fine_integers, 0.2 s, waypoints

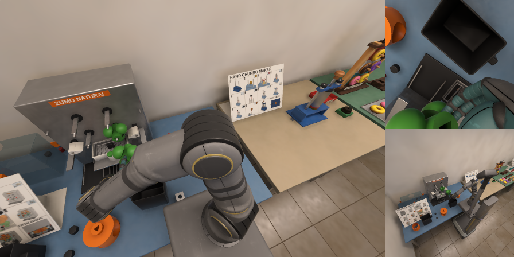R 345 269 270, 97 -20 -13, -11 11 -99, 32, tips 13 17 104, 18 61 105, 3 63 106. Base. Camera 11 132 784, 60 -23 -77, -36 -93 0
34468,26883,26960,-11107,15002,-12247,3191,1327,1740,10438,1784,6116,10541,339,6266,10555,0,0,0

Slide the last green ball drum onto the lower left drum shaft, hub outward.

35327,34989,25583,-12191,12393,-11946,1742,1495,4379,9546,1686,4313,10053,407,5147,10235,1,-2,0
